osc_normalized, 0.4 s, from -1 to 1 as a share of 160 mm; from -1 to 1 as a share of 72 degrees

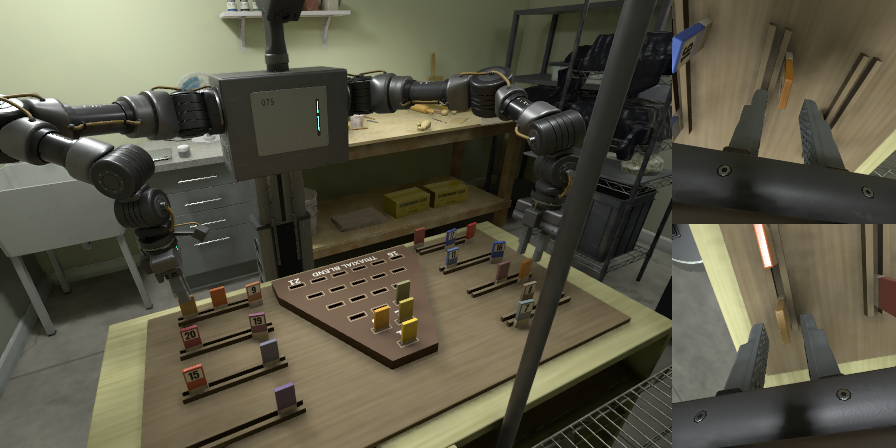R 377 -368 94, 1 12 -99, 100 -3 0, 30. L 636 393 102, 0 -12 -99, 100 3 0, 30. Base. Camera 1085 -324 571, -80 37 -46, 44 90 -4

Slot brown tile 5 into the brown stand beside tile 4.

[-0.003, 0.004, -0.132, 0.000, 0.000, -0.007, 0.46, 0.000, 0.000, 0.000, 0.000, 0.000, 0.000, 0.46, 0.000, 0.000, 0.000]
